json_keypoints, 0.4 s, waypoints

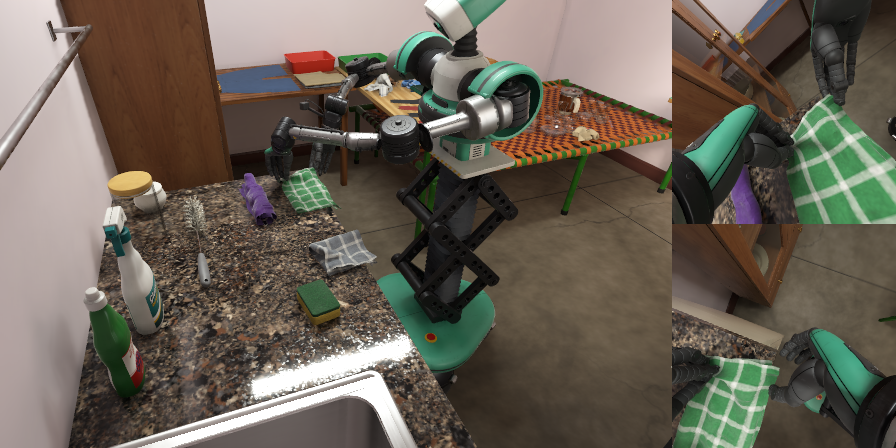R 433 -174 149, 42 61 -68, 0 -74 -67, 50, tips 15 14 124, 21 79 125, 4 79 125, -12 80 122, -28 82 109. L 544 -133 165, 0 -1 -100, 2 100 -1, 0, tips 15 -38 125, 22 -51 126, 4 -48 125, -13 -47 122, -28 -49 110. Base. Camera 803 1080 826, -27 -77 -57, -94 34 -1
{"right": {"points": [383.3, -247.2, 230.1, 433.3, -148.3, 172.4, 433.2, -200.2, 125.6], "thumb": [15.2, 14.2, 124.2], "index": [20.9, 79.0, 125.4], "middle": [4.4, 79.1, 125.5], "ring": [-12.4, 80.1, 121.6], "little": [-27.9, 82.0, 109.5]}, "left": {"points": [544.0, -132.4, 284.7, 544.2, -123.2, 164.6, 543.8, -143.2, 164.7], "thumb": [14.8, -38.0, 124.8], "index": [22.0, -50.5, 125.7], "middle": [4.1, -47.8, 125.4], "ring": [-12.9, -47.3, 121.9], "little": [-27.9, -49.1, 109.6]}, "base": [0.0, 0.0, 0.000]}

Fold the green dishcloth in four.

{"right": {"points": [389.2, -256.3, 225.1, 432.6, -151.1, 176.3, 432.7, -190.0, 130.1], "thumb": [15.2, 19.0, 124.2], "index": [20.9, 76.5, 125.4], "middle": [4.4, 77.1, 125.5], "ring": [-12.4, 78.1, 121.6], "little": [-27.9, 80.1, 109.5]}, "left": {"points": [543.9, -132.5, 284.6, 544.0, -123.3, 164.5, 543.7, -143.3, 164.7], "thumb": [20.1, -78.5, 102.2], "index": [17.8, -26.4, 113.7], "middle": [5.1, -36.9, 119.2], "ring": [-12.9, -48.0, 121.1]}, "base": [0.0, 0.2, 0.000]}
